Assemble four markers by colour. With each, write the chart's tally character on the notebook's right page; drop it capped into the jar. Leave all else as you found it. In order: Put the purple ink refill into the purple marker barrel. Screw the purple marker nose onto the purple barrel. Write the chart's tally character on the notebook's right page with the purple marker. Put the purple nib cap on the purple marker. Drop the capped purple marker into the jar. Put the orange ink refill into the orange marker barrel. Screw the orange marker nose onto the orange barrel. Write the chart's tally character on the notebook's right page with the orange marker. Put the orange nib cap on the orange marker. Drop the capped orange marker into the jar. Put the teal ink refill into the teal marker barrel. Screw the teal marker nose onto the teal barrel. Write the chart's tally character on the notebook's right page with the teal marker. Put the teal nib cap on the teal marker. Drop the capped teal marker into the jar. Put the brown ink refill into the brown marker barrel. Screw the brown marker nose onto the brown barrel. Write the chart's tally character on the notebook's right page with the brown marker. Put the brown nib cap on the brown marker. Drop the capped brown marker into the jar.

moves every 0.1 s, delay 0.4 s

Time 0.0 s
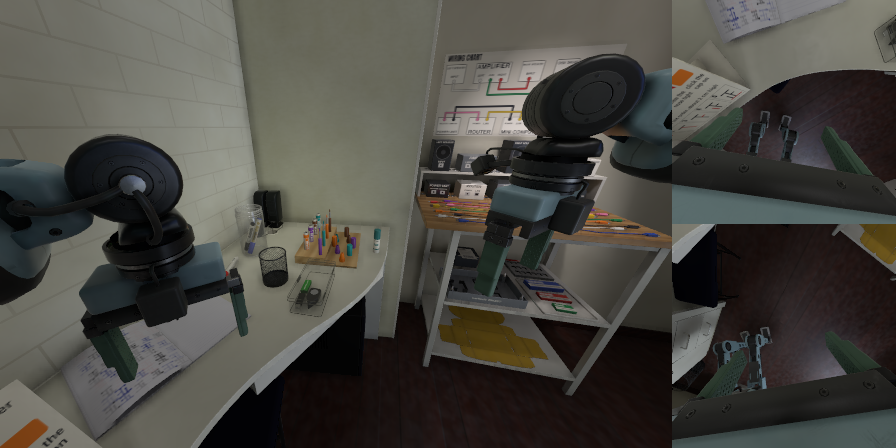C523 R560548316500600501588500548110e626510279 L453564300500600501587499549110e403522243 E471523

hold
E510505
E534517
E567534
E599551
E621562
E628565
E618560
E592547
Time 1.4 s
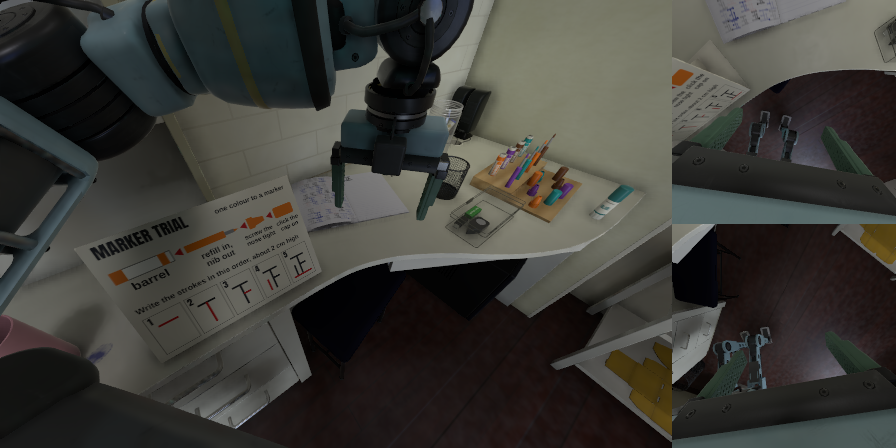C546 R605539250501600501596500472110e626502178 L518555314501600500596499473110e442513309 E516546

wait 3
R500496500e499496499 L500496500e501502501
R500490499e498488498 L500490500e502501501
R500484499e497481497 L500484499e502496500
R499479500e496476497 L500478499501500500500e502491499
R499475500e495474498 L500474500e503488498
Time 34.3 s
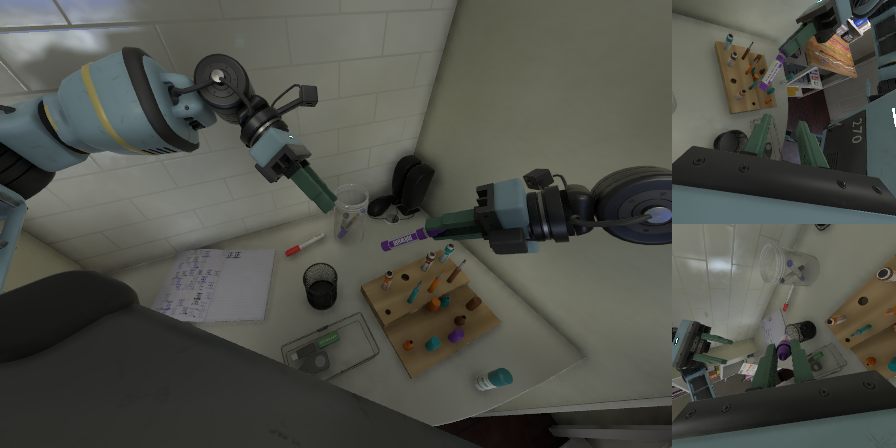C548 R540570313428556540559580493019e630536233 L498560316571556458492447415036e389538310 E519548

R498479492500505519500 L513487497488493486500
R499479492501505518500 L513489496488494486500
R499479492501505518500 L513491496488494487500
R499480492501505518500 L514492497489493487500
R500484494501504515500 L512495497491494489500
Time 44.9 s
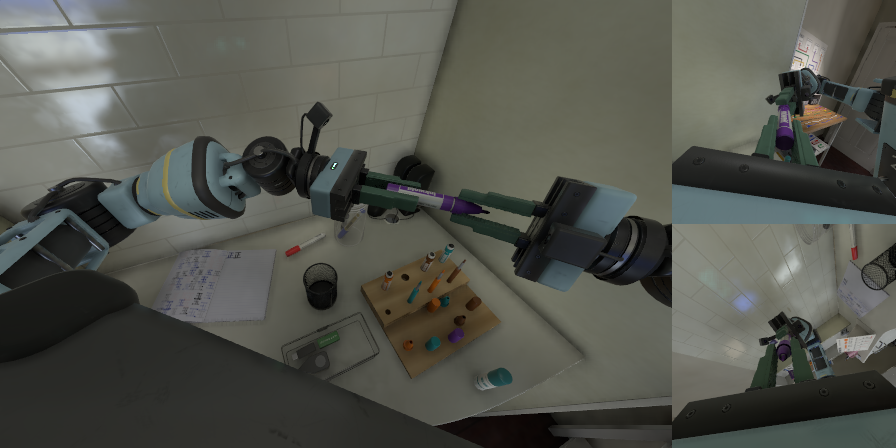C548 R538549305416510554485590459019e636545218 L526549308595499468468510406019e400566312 E519548

R500500500482501506500 L500500500552500482500
R500500501482501506500 L500500500552499482500
R500500501482500506500e498490505 L500500500551499482500
R500500500482500507500 L500500500552500482500
R501500500482501507500 L500500500552500482500
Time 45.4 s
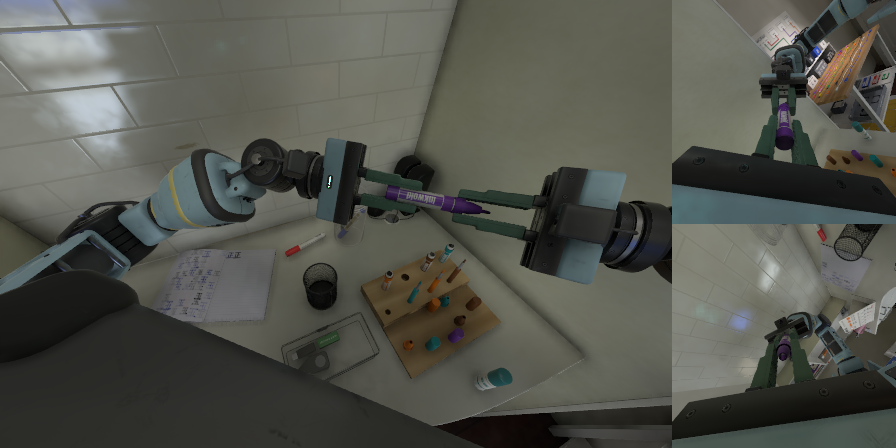C548 R538549304414519548475566429019e635537219 L526549308595500468490595470019e405579309 E519548

R501499500482501507500 L501499500552500481500
R500500500481501506500 L500500500552500481500
R500500500482501506500 L500500500552500482500
R500499500482500507500e498493505 L500499499552499482500
R501500500482500507500 L500500499552499482500
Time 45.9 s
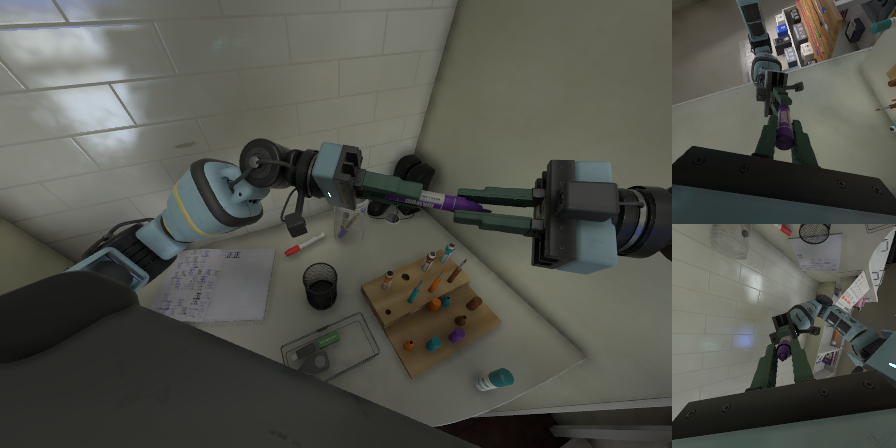C548 R538549304412524541469537412019e634533221 L526548308595500469518582554019e409585307 E519548

R500500500482500506500 L500500500552500482500
R500500500482501506500 L500500500552501482500
R500500499482500506500 L500499499552501482500
R500500499482500507500 L500500499552500482500
R500500499482500507500 L500500500552500482500
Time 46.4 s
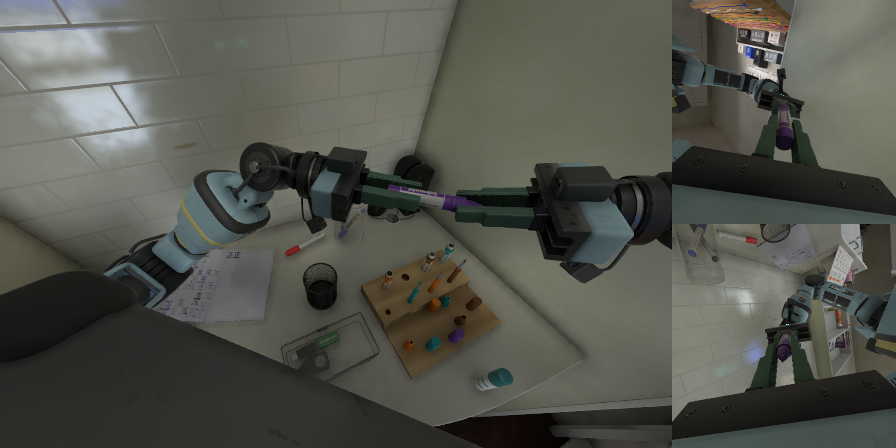C548 R538549304409526532467501406019e633530224 L526549308595499470530491595019e415593303 E519548

R500500500481499506500 L500500500553500483500
R500500500481499506500 L500500500553500483500
R500500499483499506500 L500500499552501482500
R500500499490500503500e498497504 L500500499551501483500
L500499500548500484500
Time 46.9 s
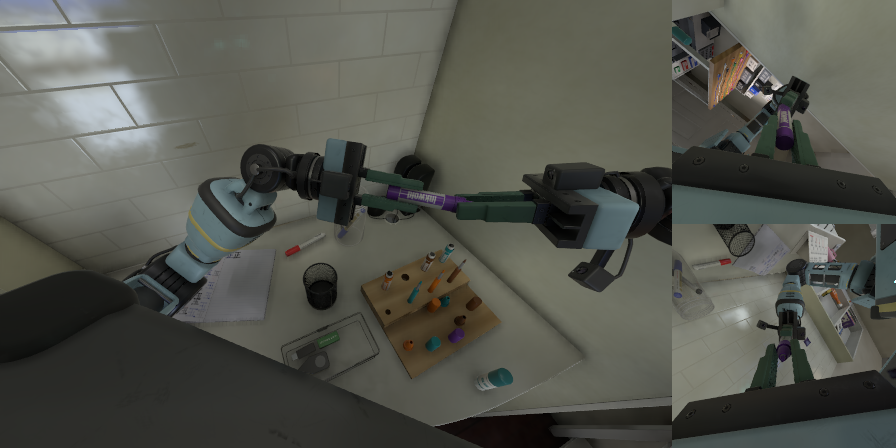C548 R538549304406523524468461413019e632529227 L526549308595499469509406532019e421600300 E519548

R500499500499500501500 L500499500530500489500
L500500500511500496500
hold
R500500500499500500500
hold
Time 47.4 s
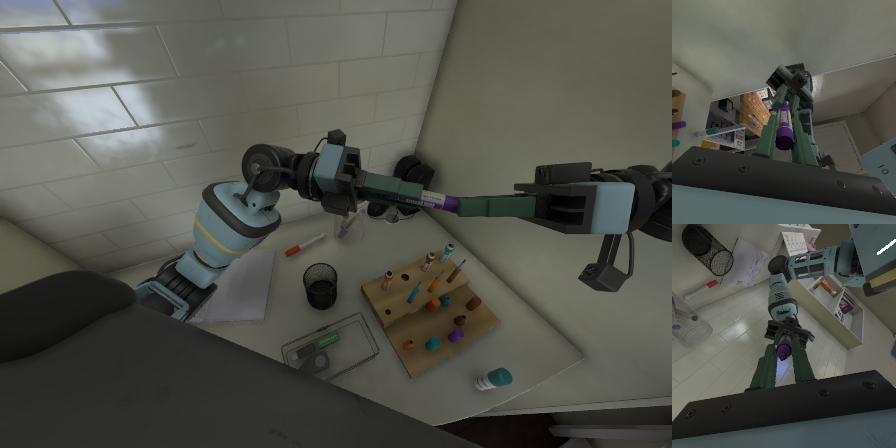C548 R538549304404522519472443422020e631528229 L527549308595499468482415450019e425602298 E519548

hold
R500500500500500500510
hold
hold
hold
R502500500 L498500500
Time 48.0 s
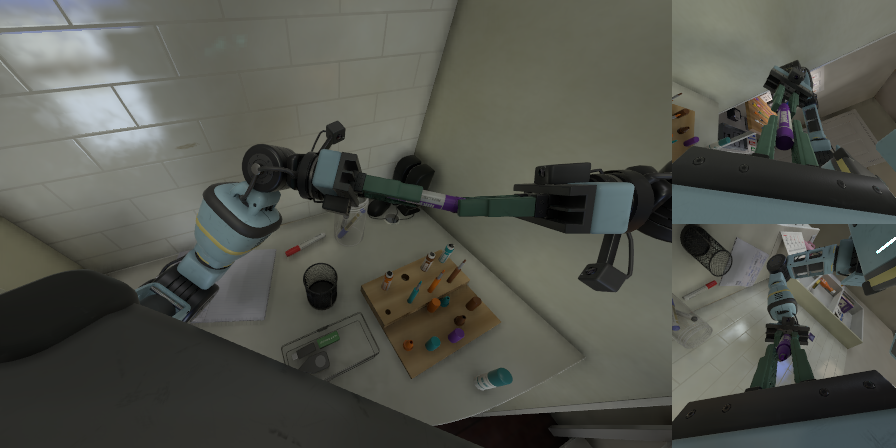C548 R538549304404521519473443423020e631529229 L527549308595499468480421442019e425602298 E519548

R512500496 L490500503
R523501492501499499500 L481498507500499501500
R525505490504496498500 L478492509499497506500
R520510490507492496500 L477487510498495512500
R512515492508489494500e500501503 L472492513498494515500
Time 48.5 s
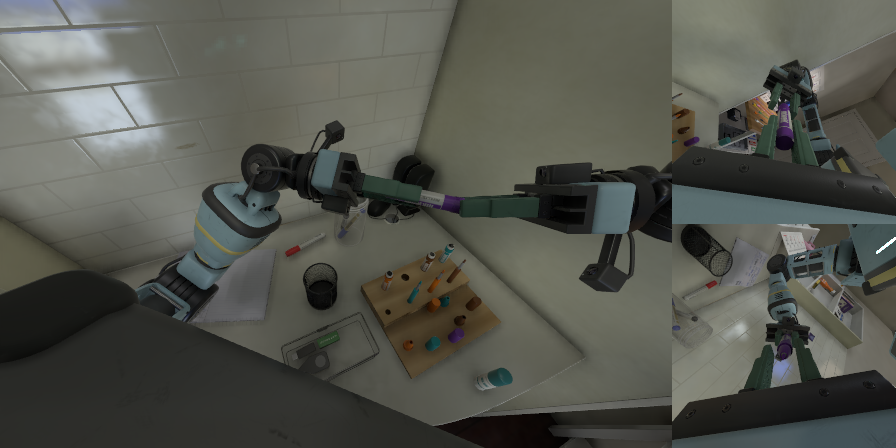C548 R540549303404521519473443423030e632529227 L525549308595499468480421442019e424602297 E519548

R507517494510488493500e498499507 L466501515498493516500
R504517495511487493500e496500512 L461506516498493516500
R503517495512486493500 L459507516498493517500
R504519495512487493500 L459509517497493517500
R504518495511487493500 L459511517498493517500
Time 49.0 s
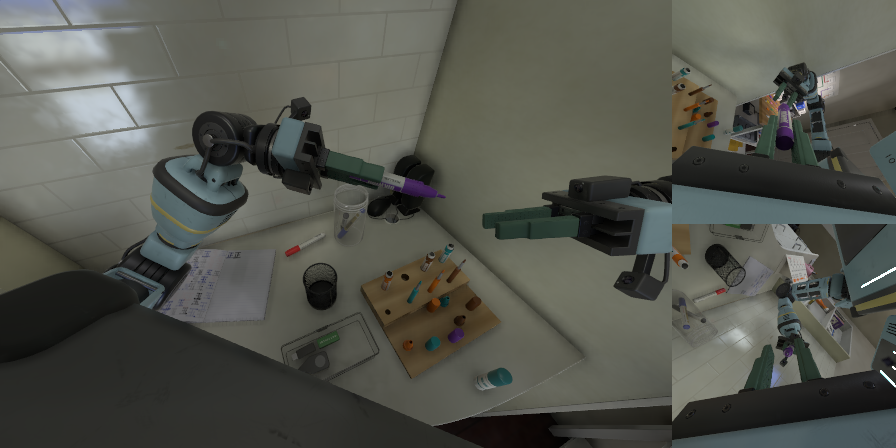C548 R549554299404526509479453414030e633531223 L512545314596515476499418443019e413594302 E519548

R503518495511486492500 L460513516498493517500
R503519496512486492500 L461517515498493517500
R504519496512487493500 L464522514498493517500
R505518496511487493500 L466527513498493517500
R505518495511487492500e495497510 L469531512497493517500
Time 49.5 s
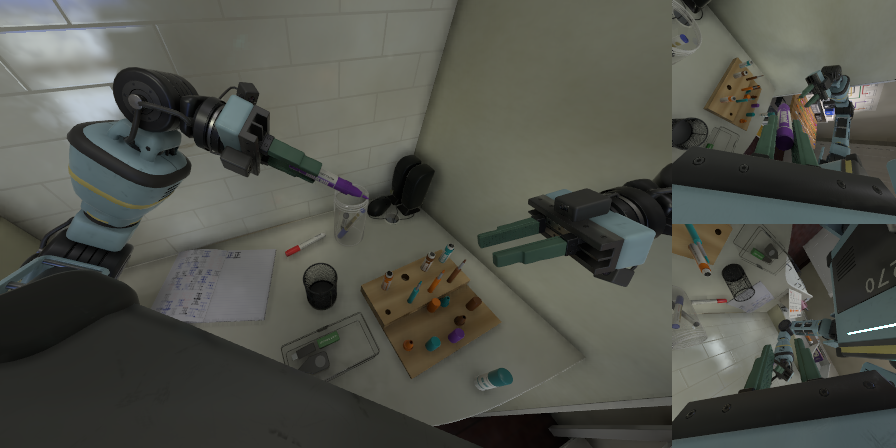C548 R551564296408539492497475403030e631532229 L489550323589544488532421449019e394581302 E519548

R504518496512487492500e496496507 L471535511497493517500
R504518496512486493500e496497507 L471537510498493517500
R505518496511486493500 L471537510498493517500
R505519497511487492500 L472538510498492517500
R505519497512487492500 L472538510498492517500
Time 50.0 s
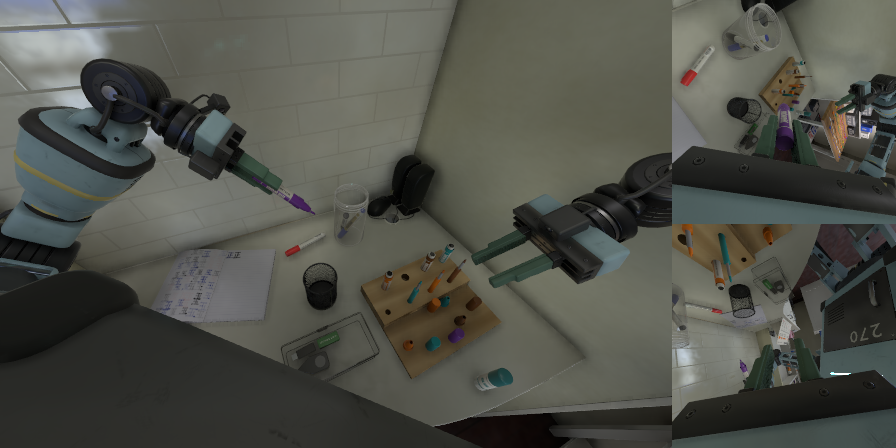C548 R554574293419555481520496402030e629532234 L471564330572570496562433459019e381572297 E519548

R505518497512487493500 L471536510498493517500
R505518497511487493500 L471536509498493517500
R505518497511487492500 L472537509498493517500
R505519497512486492500 L471536509498493517500
R505518498512486493500e497496504 L471535509498493516500
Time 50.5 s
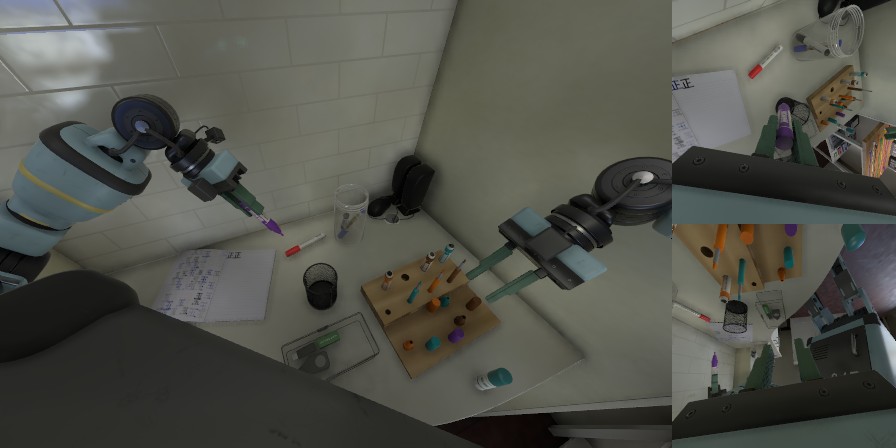C548 R556585292434571476545512412030e627532238 L455585336547589501585456472019e375568292 E519548

R505518498511487493500 L474534508498493516500
R505517498512487492500 L481531506499494514500
R505518499512487492500 L488525503499495511500
R505517499512487493500 L494518501499497508500
R505517499511487493500 L498512500500498505500
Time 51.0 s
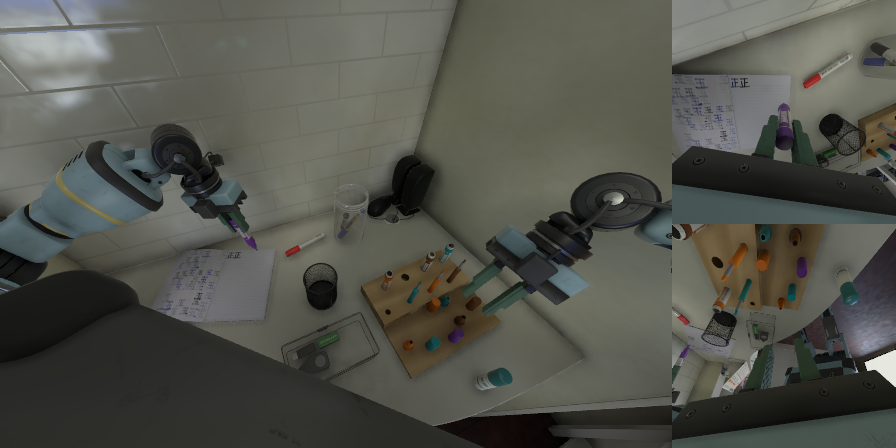C548 R559595290451584477568521430030e626531240 L439605341517599501598484486019e373569290 E519548

R506517498511487493500 L500506500500499503500
R505518499512486493500
R505517499512487492500
R505517499512487492500e500499500 L500500500
R505517499511487493500e500499500
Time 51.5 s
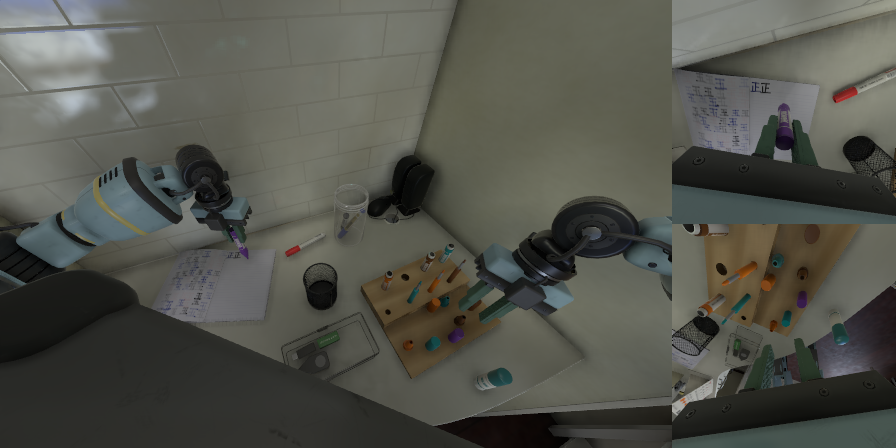C548 R562604290468594487586523455030e626531240 L434616342500600500600500493019e376572292 E519548

R504516500511487493500
R504515500512487493500
R504516500512487493500
R504517501512487493500
R502516502511487493500
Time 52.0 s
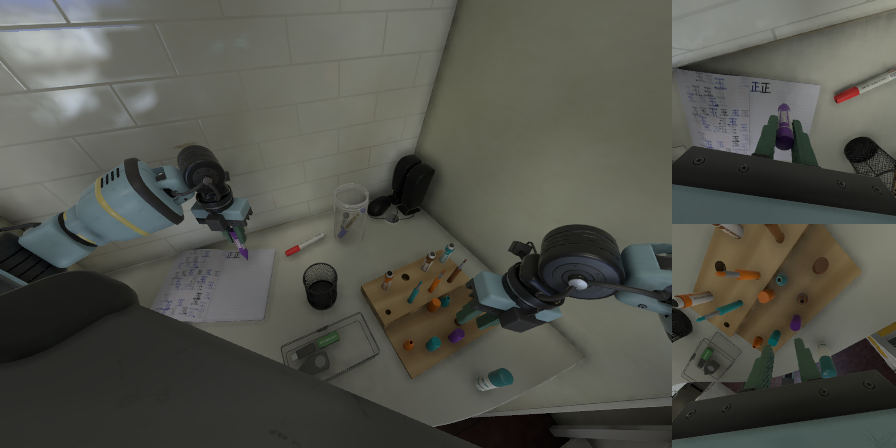C548 R564613289483599502597517483030e626531239 L434616341500600500600500493019e377572292 E519548

R502513501509489494500
R501509501507492495500
R500505501504496497500
hold
hold
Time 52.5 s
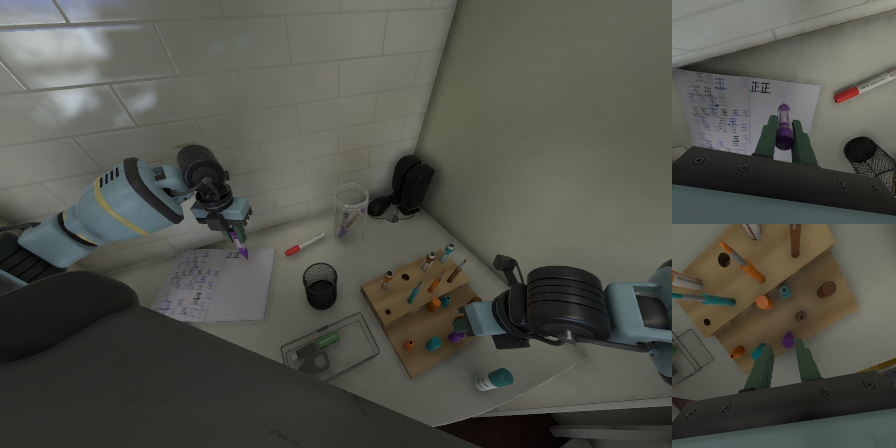C548 R566622290494598521599504510030e627534240 L434615341500600500600500493019e377572292 E519548

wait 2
L500501501
L500503502
L499504503
L499504502
L500503500
L500503500
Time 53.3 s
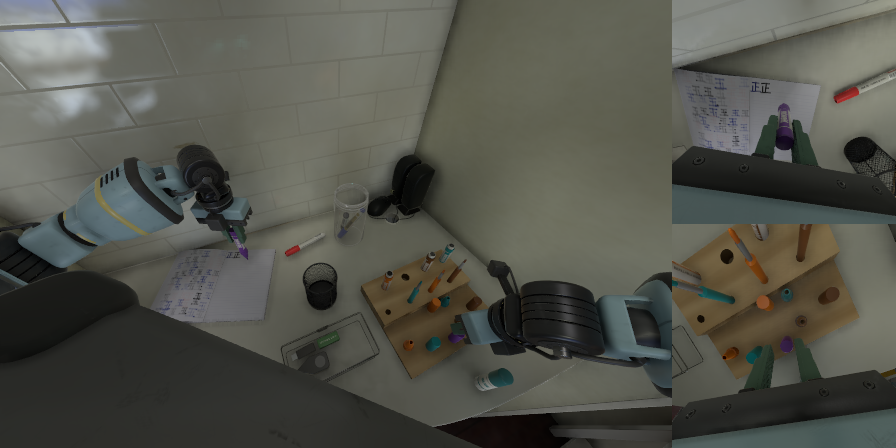C548 R566624290496597525599500515030e627536240 L434616342500600500600500493019e377573292 E519548

L500504500
L500504500
L500504500
L500500500
hold
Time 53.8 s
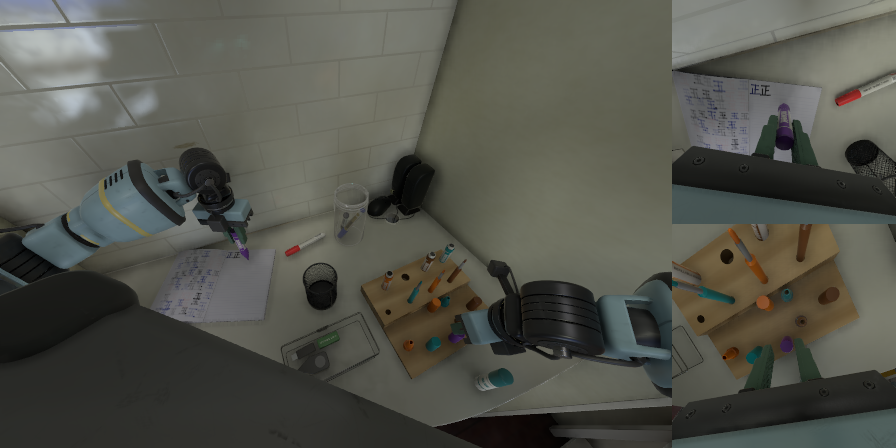C548 R566624290496597525599500515030e626536240 L434618342500600500600500493019e377573292 E519548

hold
hold
hold
hold
hold
L500501500
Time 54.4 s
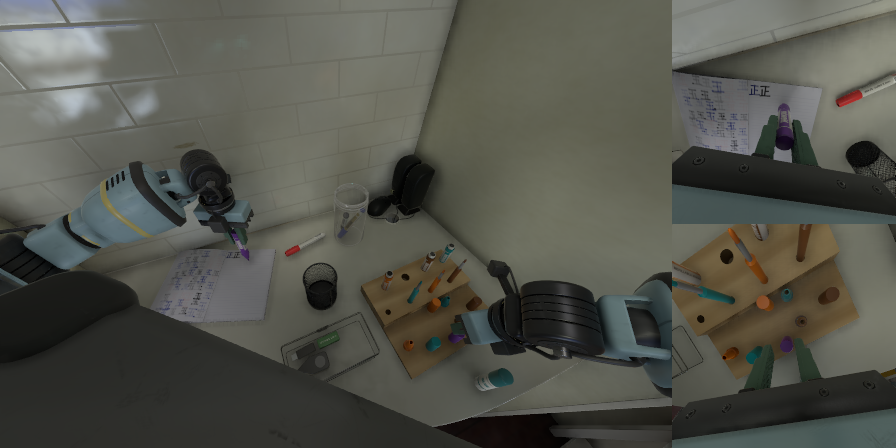C548 R566624290496597525599500515030e626536240 L434618342500600500600500493019e377573292 E519548

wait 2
R500502500 L504501500
R500504500 L507501500
R500507500 L508501500
R500509500 L508500500
R500511500 L505499500
R500511500 L501498501
R501511499 L496498500
R501511500 L494499500
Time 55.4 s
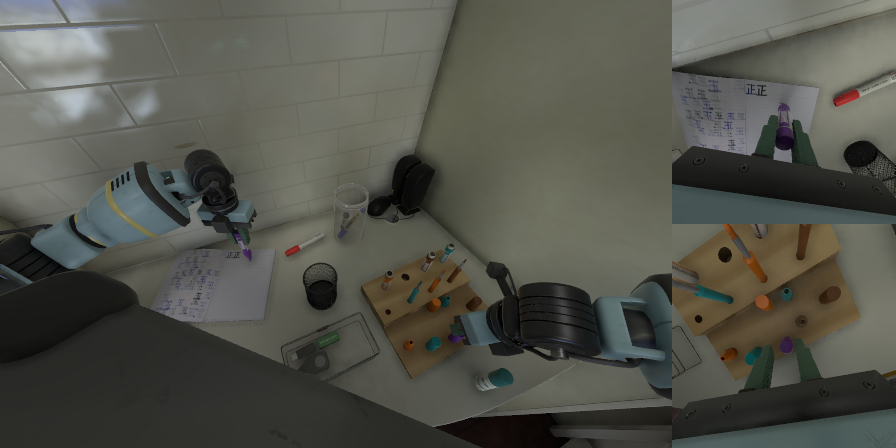C548 R566626290496597525599500515030e626537241 L437618342500600500600500493019e379575293 E519548

R501511500 L496501500
R500509500e502510498 L499503499
R500507499e503511496 L500503495
R500505500e503510496 L500501490
R500504500501500500500e501506498 L500501488
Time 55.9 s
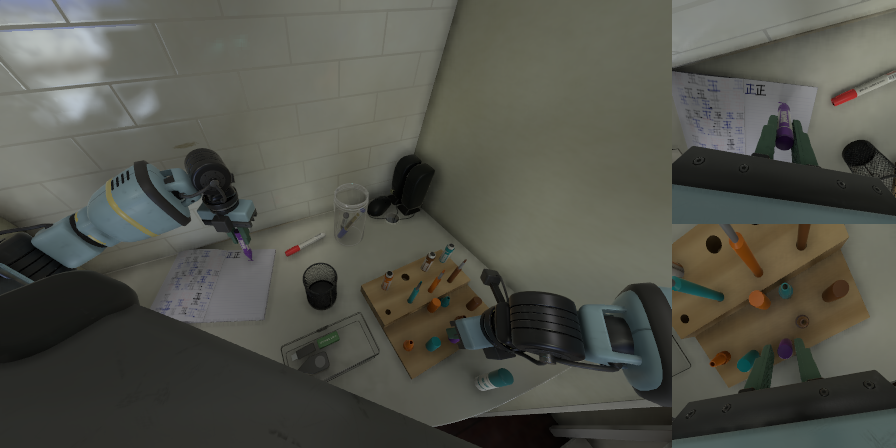C548 R566631290496597525599500515030e626541242 L436618342500600500600500493019e378574293 E519548

R500502500501500500470e500503499 L500501489
L500499493
L500497498
L500498506
L500499510
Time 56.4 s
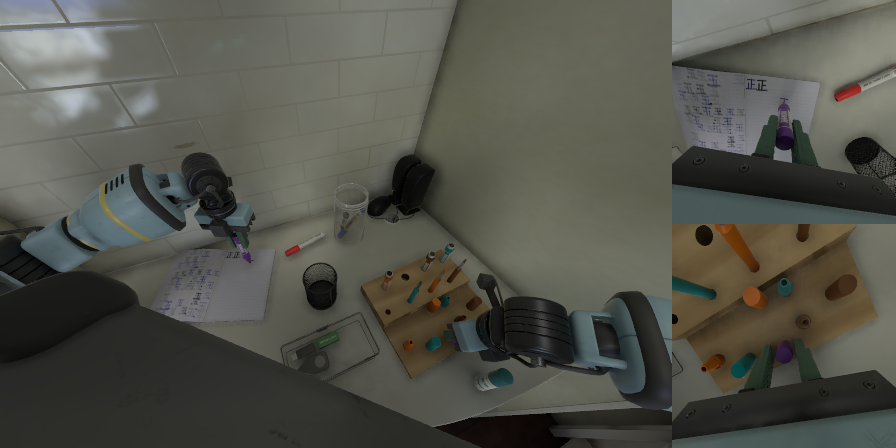C548 R567635290496597526599500515030e627546241 L436618339500600501600500493019e376573290 E519548

L500502507
L501503503
L503502500
L505501500
R500499501 L505499500
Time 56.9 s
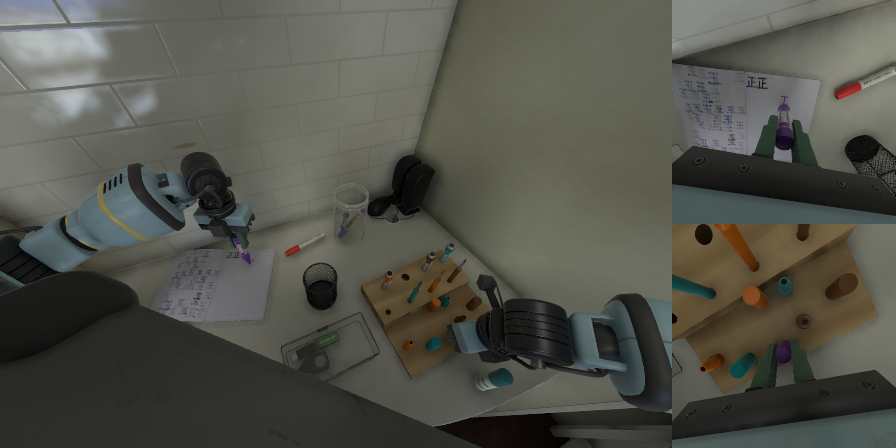C548 R567635290496597526599500515019e627546240 L436618340500600500600500493019e377573291 E519548

R500498501 L501497500
R500496500 L494498501
R500495499 L490499501
R500493500 L492502500
R500491500 L497503499
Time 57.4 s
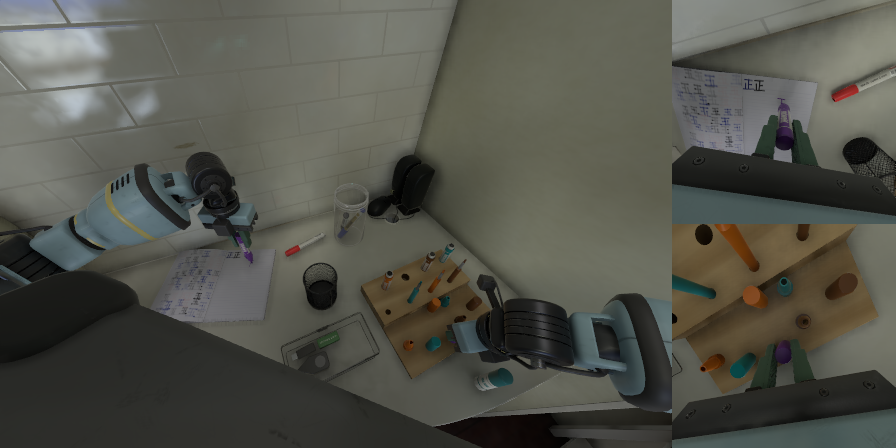C548 R566635290496597526599500515019e627545240 L438618340500600500600500493019e378574292 E519548

R500490500 L500503497
R500489500 L501501494
R500489500 L500501492
R500489500 L500501493
R500490500 L500499496
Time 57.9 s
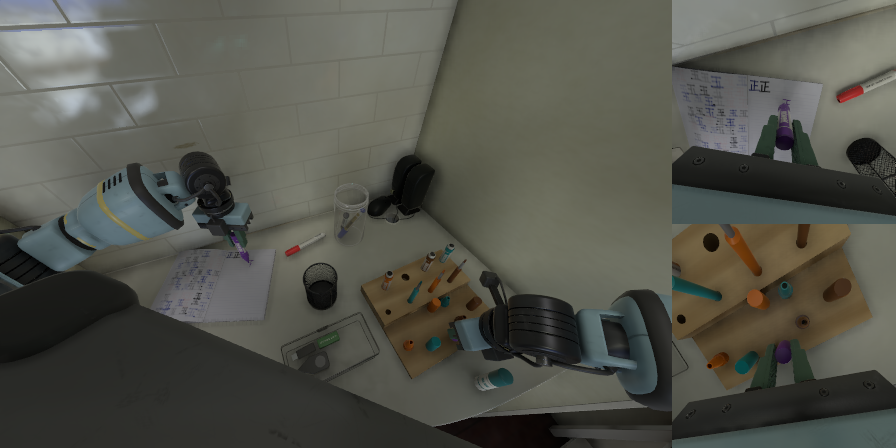C548 R567632290496597526599500515019e627544240 L435618340500600500600500493019e376573291 E519548

R500491500 L500497499
R500492500 L498497501
R500494500 L496499500
R500496500 L497502500
R500497500 L500504500
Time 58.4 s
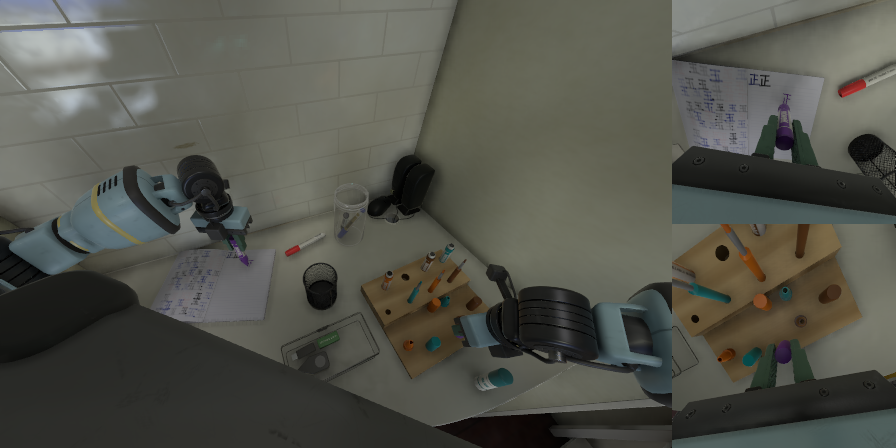C548 R567626290496597526599500515019e628541238 L435618337500600500600500492019e375572290 E519548

L505503500
L510501500
L512501501
L510500501
L506499500
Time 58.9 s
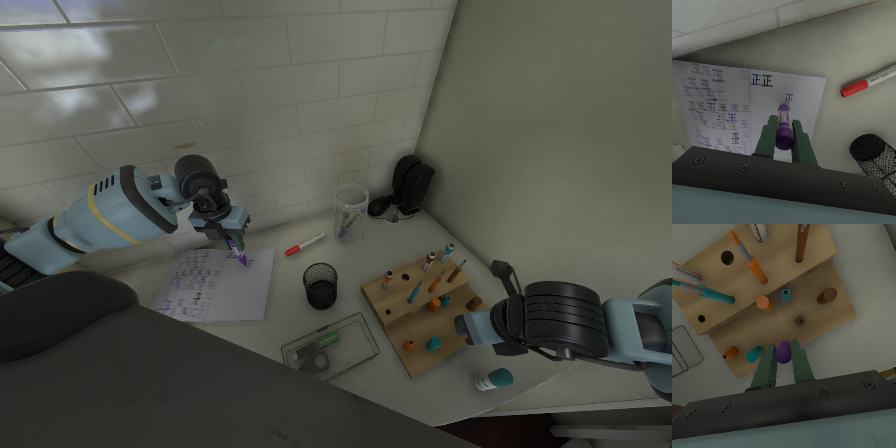C548 R567623290496597526599500515019e628539238 L434618337500600500600500492019e374572289 E519548

L502497500
R500500500 L500492500
L499488502
L496481514
L493476526e506488513
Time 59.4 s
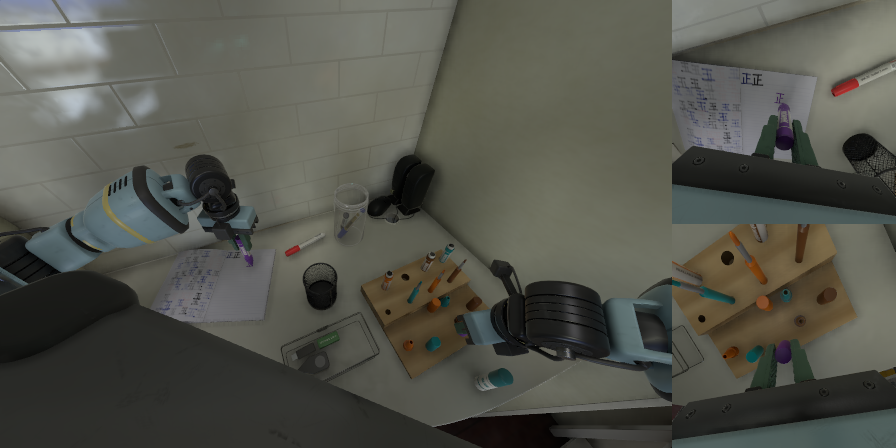C548 R566623290496597526599500515019e628539238 L438618337500600500600500493019e377574292 E519548

L495483519e503488510
L498494507
hold
hold
hold
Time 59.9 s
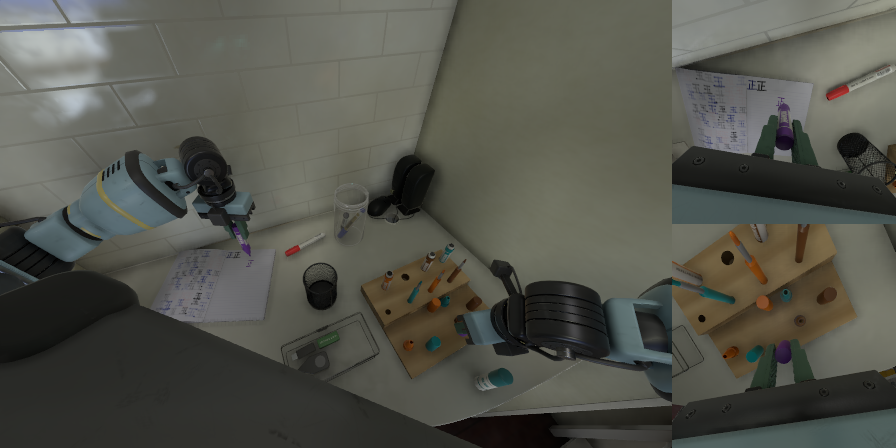C548 R567623290496597526599500515019e628539238 L437610343500600500600500492019e379571295 E519548

R498495501498503503500 L507495497499499496500
R496489501495506507500 L515488494497499492500
R495484501493509510500e502491495 L523480491496500487500
R494482501492511512500e502492494 L529475488494500484500
R493480502492512513500e503493493 L531472486493500483500
